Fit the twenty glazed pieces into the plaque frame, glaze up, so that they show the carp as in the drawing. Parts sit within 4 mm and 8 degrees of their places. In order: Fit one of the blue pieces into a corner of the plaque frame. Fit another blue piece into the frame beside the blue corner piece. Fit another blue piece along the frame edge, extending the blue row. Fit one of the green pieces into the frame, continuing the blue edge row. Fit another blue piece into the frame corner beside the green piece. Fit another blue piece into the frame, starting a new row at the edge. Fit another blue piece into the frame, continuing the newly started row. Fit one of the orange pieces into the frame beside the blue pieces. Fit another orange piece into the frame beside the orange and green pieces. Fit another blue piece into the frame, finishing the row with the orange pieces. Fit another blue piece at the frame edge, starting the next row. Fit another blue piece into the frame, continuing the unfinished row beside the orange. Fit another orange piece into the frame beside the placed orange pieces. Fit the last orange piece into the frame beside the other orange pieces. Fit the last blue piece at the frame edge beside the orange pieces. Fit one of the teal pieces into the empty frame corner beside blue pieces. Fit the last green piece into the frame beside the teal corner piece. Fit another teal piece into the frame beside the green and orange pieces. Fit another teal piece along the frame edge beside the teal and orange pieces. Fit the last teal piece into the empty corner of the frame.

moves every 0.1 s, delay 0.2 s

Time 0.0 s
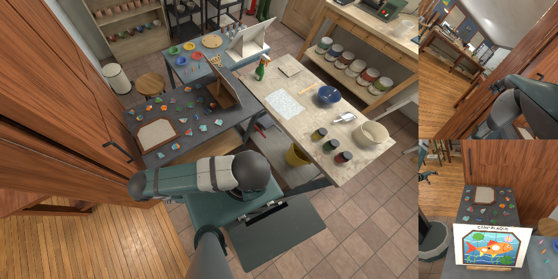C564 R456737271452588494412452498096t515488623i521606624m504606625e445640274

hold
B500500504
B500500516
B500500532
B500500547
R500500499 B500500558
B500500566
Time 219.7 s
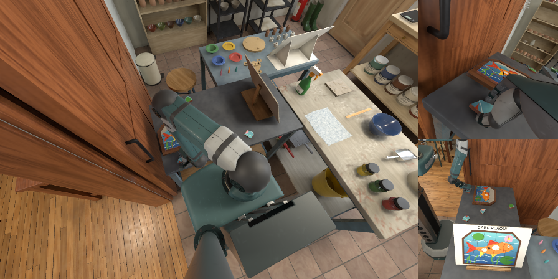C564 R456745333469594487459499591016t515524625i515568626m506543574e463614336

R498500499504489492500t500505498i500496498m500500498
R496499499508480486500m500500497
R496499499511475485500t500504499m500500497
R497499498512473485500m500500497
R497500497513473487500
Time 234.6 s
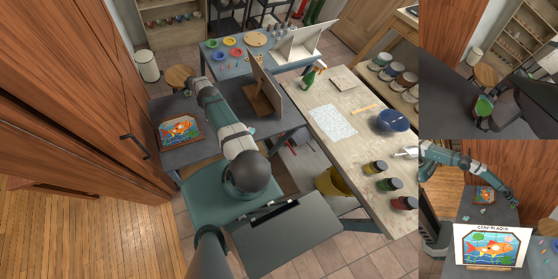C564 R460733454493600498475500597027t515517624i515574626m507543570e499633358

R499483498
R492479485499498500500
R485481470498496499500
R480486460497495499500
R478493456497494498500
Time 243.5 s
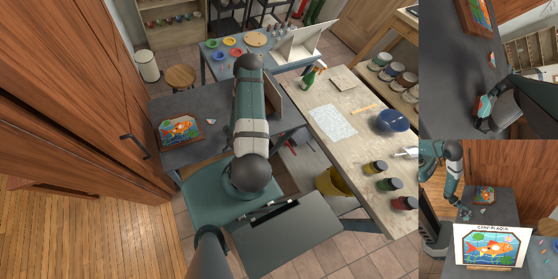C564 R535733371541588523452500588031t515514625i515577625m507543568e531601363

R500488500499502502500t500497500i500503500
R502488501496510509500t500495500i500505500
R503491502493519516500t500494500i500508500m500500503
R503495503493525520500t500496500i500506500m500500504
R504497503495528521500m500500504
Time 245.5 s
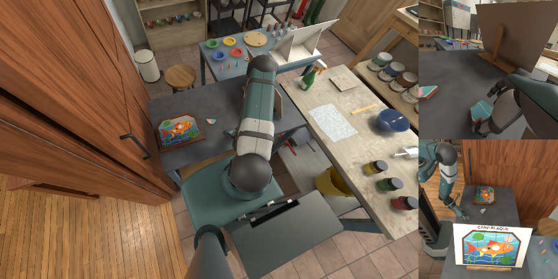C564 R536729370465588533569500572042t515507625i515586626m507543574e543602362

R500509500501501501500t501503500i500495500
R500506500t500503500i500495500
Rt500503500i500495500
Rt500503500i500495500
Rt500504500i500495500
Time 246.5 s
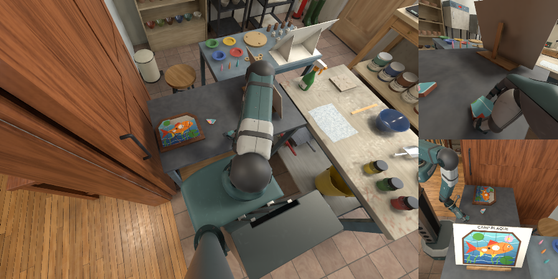C564 R536733370465588533569500573031t515513624i515575625m507543574e543608363

R498499503490480486500m500500497
R497499502492479485500i501496500
R497499502493479485500
R497499502495479486500
R496499502496478486500
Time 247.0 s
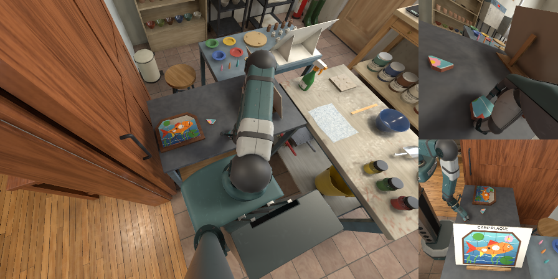C564 R535733371481598509542499591030t515513624i515574625m507543570e540597362

R496500501497478485500
R497500500498479486500
R498500500499487492500
hold
hold
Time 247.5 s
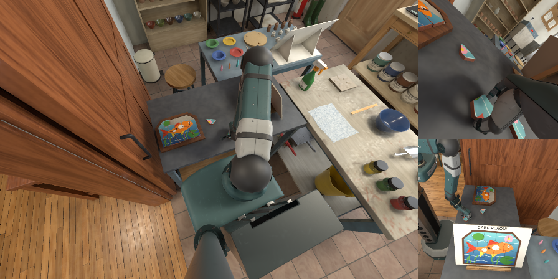C564 R535733371509600500500500600030t515514624i515574625m507543569e537594361

R499492500500500500500
R497483500500499500500
R482479504500496501500
R465480509499491502500
R454486512498489502500
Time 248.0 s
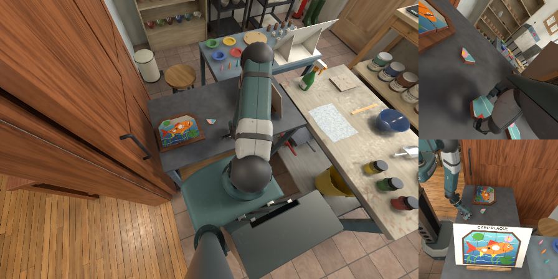C564 R533728371510600500497500600030t515514624i515574625m507543569e535590361

R450493512497488502500
R448497513497488502500
R447499514497489502500
R445500513497489502500
R445500513498490502500
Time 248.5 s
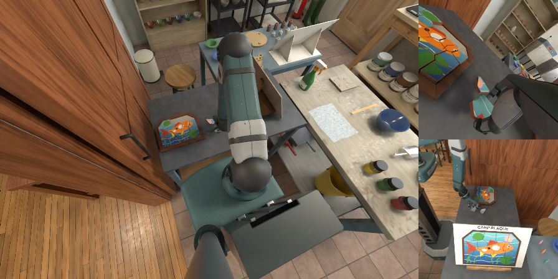C564 R508723378507600498476504597030t515514624i515574626m507543569e517581357

R446500513498491502500
R447499512497492501500
R446499512497492501500
R446499513498493501500
R446500513498493501500
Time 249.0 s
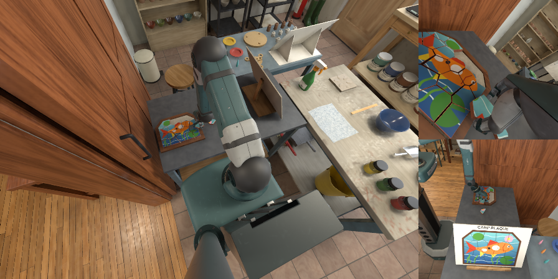C564 R480723385506600493460509591030t515514624i515574626m507543569e499581353

R447500512498494501500
R448500512498495501500
R450501511498495501500
R458502509498496501500
R470503506
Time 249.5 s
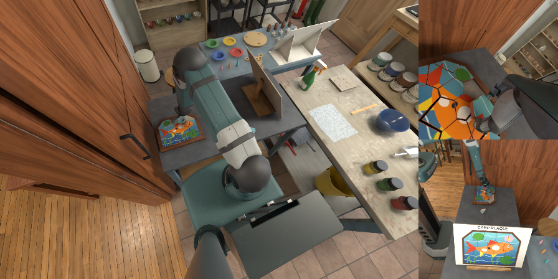C564 R452724392505599489449512585030t515514624i515574626m507543569e486585348

R485502503
R495500501500500500500
hold
hold
R500502500
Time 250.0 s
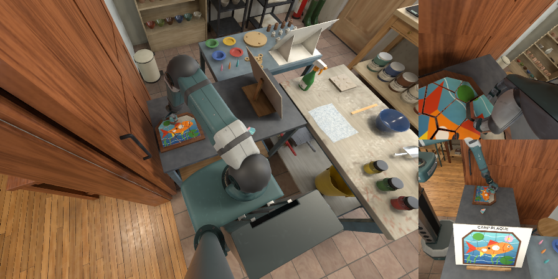C564 R441725395505599487447513583030t515514624i515574626m507543569e480590346

R500504501500501501500
R500506501
R500506500
R500504499
R500502499
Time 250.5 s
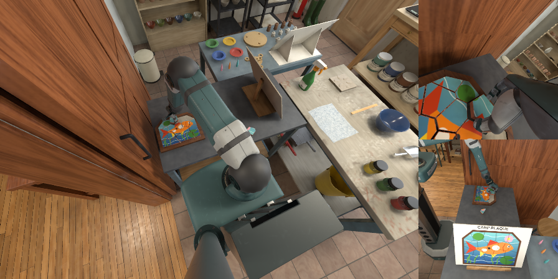C564 R441727395505599487447513584030t515514624i515574626m507543569e480592347

R500501498
R500501498
R500501499
hold
hold
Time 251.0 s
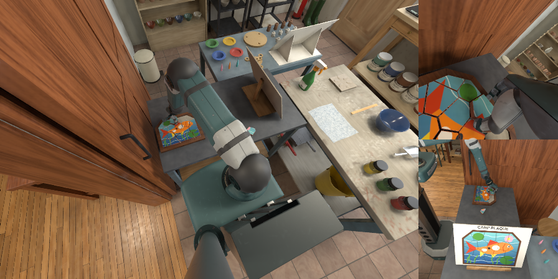C564 R441728394504599487447513584030t515514624i515574626m507543569e479593347

R500500500t500503500m500501499
Rt500501500i500499500m500500499
Rt500499500i500501500m500500501
Rt500497500i500503500m500499501
Rt500495500i500505500
Ri500508500m500500502
Rt500499500i500506500m500500503
Rm500501504
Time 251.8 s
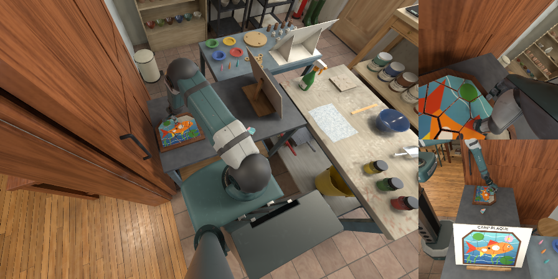C564 R441728394504599487447513584033t515512624i515576626m507543570e479593347

hold
hold
R507490499500501500500t500499501i500502500
R517481498500503500500
R534482496501506501500t500499500
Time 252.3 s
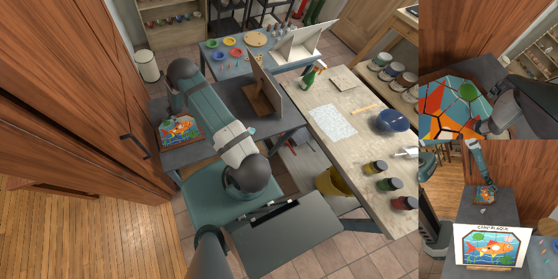C564 R441728394504599487447513584039t515510624i515583626m507544574e479593347

R548490494501509501500
R554496493501510501500
R555499493501511501500
R556500493501512501500
R556500493501513501500
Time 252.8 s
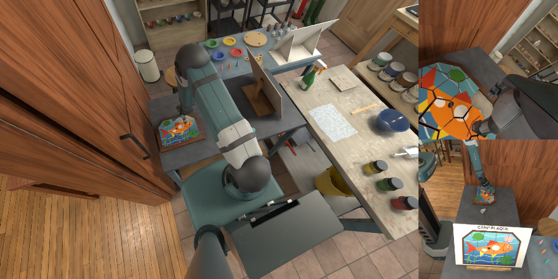C564 R460721392501599489458511590041t515509624i515585626m507544574e489583349

R556500493501513501500
R557500494501513501500
R557500494501514501500
R557500493501514501500
R557501493501515500500
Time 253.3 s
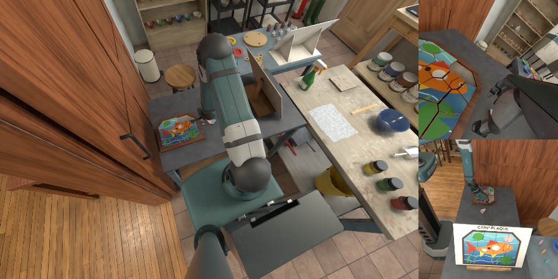C564 R486721388496600491478508597041t515509624i515585626m507544574e504579354

R557501493501515500500
R558500493502516500500
R557500493502516500500
R557500492502516500500
R557500492502517500500
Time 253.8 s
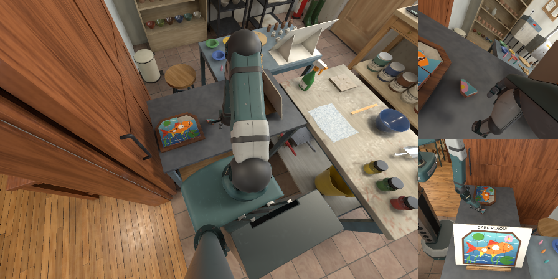C564 R519721384492600496509505599041t515508624i515585626m507544574e525579357

R558501492502517500500
R557503492501516500500
R556507492501516500500
R553511492502515500500
R540515494502511499500
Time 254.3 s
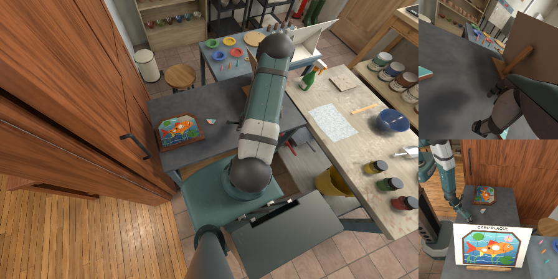C564 R549722380490599502539502592041t515508624i515585626m507544574e547581355

R525517495501506499500
R513512497500503499500
R505504499
hold
hold
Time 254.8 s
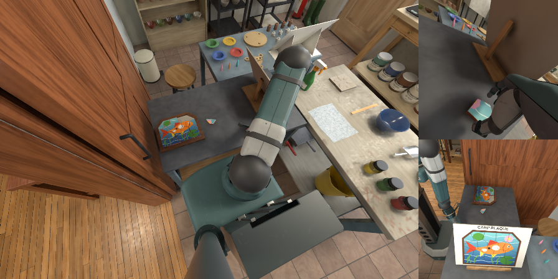C564 R566729378491599506554500584041t515508624i515585626m507544574e560589353

R500504500t500505500i500496500
R500508500
R500510500t500505500i500496500
R500509500t500504500i500495500
R500506500t500503500i500495500
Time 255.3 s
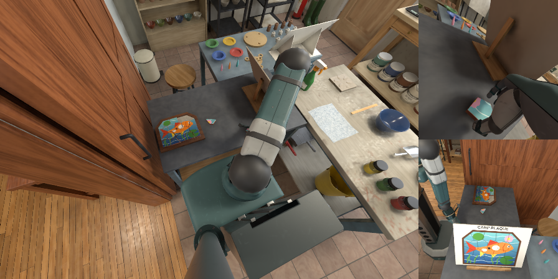C564 R566730378491599506554500584036t515512624i515582626m507544574e561590353

Rt500503500i500495500
Rt501504500i500495500
R500500500500498499500i500494500
R499500501497490494500t500501500i500497500
R497500501494481488500t500503500i500496499m500500498
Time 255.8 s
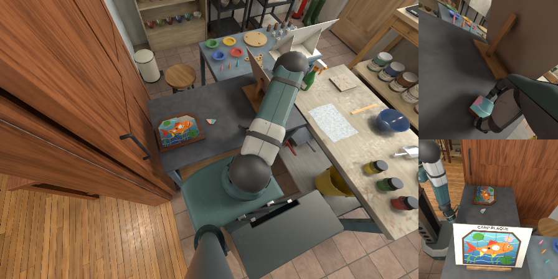C564 R567733378491599506554500584029t515516624i515576626m507544574e561593354

R496500501493477485500m500500497
R496500501494476485500t500506499i501495499m500500497
R496500501496476484500m500500497
R496500500498477483500
R496501499500478482500
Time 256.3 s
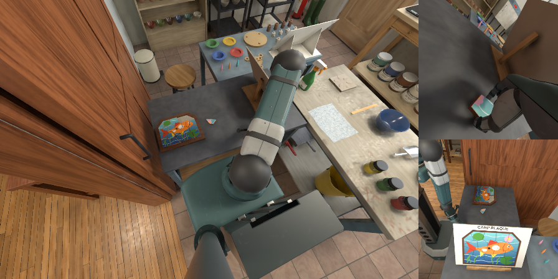C564 R566733378512599497524500597028t515516624i515574625m507544571e559592355

R496502498501478481500
R496502498502479481500
R496502498504480480500
R497502497506481479500
R497502496507484479500
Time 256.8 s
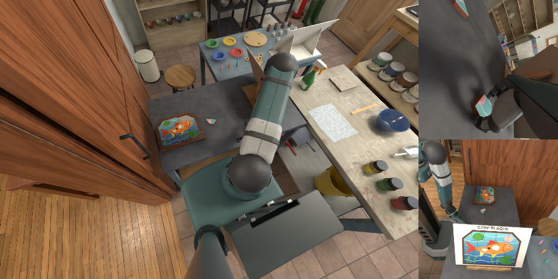C564 R565733378544589509482500598028t515517624i516575625m507544569e555597358

R498502497505490487500
Rt499504500m500500499
hold
R501500500500500500500
hold
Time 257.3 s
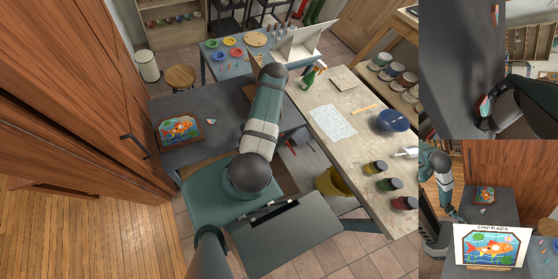C564 R565733377563573528460500592028t515517624i516574625m507544569e554607360

R500500500t500504500i500496500
Rt500501500i500499500
R500498500t500499500i500501500
R500492500t500497500i500503500
R500487500499501502500t500495500i500505500
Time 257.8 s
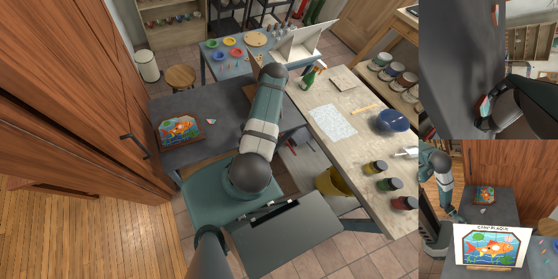C564 R565733377563573528460500592028t515516625i515575626m507544568e554607360

R502488502496508512500t500490500i500512500m500500503
R504491503493517522500t501493500i500510500m500500504
R505493503493523526500m500500505
R504495503495526526500t500499500
R504497502498528525500
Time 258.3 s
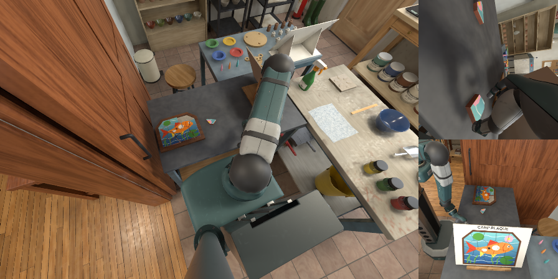C564 R565729377553584516472499596042t515508625i515585626m507544571e555596358

R504498501501529523500
R505498501503530522500
R505499500505530521500
R504499498508530519500
R504500497510531519500
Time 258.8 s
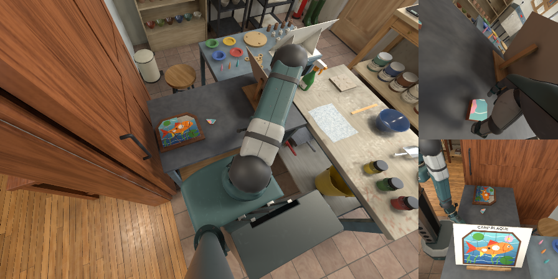C564 R566728378511599498524500597044t515507625i515587626m507544574e558587354

R504501497513530518500
R503502496516529517500
R502502494518528516500
R502503494521526515500
R501505494525524514500
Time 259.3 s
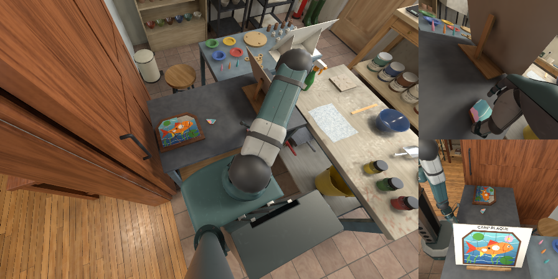C564 R566728377482597518569499572044t515507625i515587626m507544574e563591353

R501505494525520512500
R501503496517512508500
hold
hold
hold
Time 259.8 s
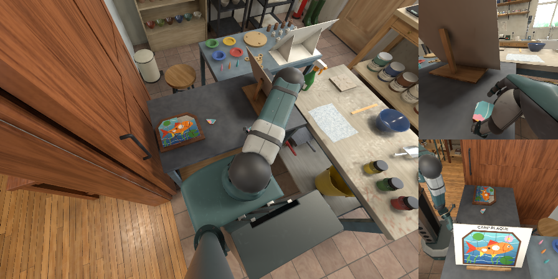C564 R567729376476573564594500535044t515507625i515587626m507544574e566609355

R500505500500500500500t501504500i500496500
R500509501
R501510501501500500500t500504500i500496500
R501509500t500503500i500496500
R501506500t500503500i500495500
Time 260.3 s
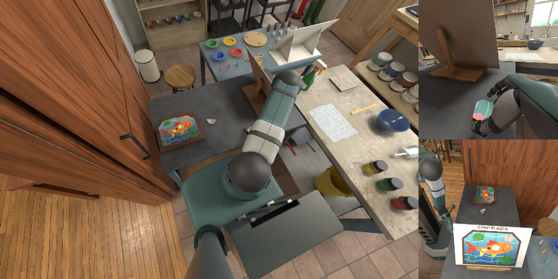C564 R567731376476572565594500534040t515509625i515584626m507544574e566611355

Rt500503500
Rt500503500i500495500
Rt500503500i500495500
Rt500504500i500495500
R500500500498499499500t500502500i500497500
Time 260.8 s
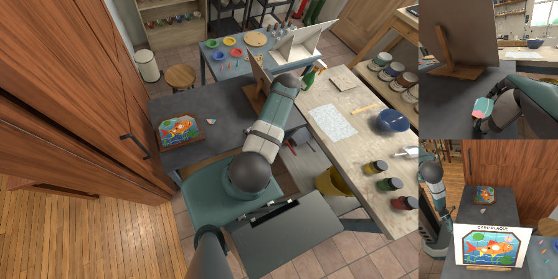C564 R567733376477572566594500534034t515513625i515579626m507544574e566614355

R500499502490493496500t500503499i500497499m500500498
R500497504481486492500t500505499i500495499m500500497
R499497505478482489500m500500497
R499497505479479488500m500500497
R498498504481477487500
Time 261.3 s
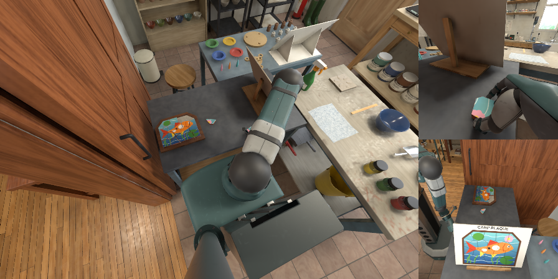C564 R567733377476582552590499543032t516513624i515576625m507544572e566607355

R498498504483476486500
R498498504486475486500
R497499504488475485500
R497499503490474485500
R496500502491474484500
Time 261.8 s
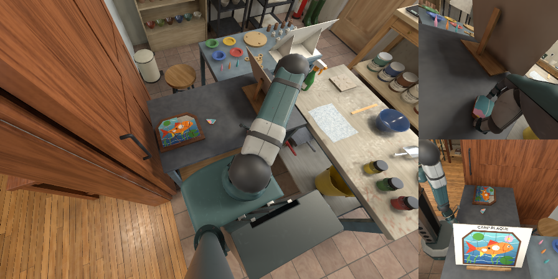C564 R567733377486598512564499577031t515514624i515576625m507544569e563594354

R496500501493474483500
R496500501495474483500
R495500500497474482500
R495501499498475481500
R495502498500476480500
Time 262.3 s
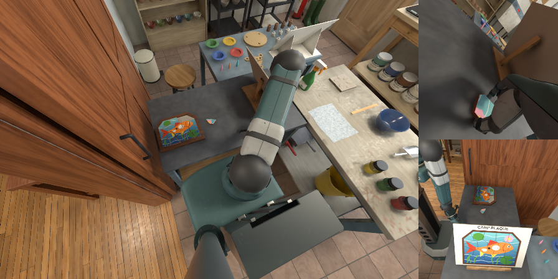C564 R566733378516599497519500598031t515514624i515576625m507544569e559592355

R496502497502477479500
R497502497505478478500
R496503497506481478500
R497502498504488486500
Rt499504500m500500499
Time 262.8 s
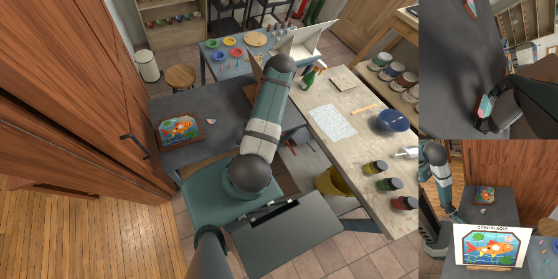C564 R566733377551585514474500597031t515514624i515576625m507544569e555600358

hold
hold
Rt500502500i501498500
R500498500t501500500i500501500m500500501
R500492500t501498500i500502500
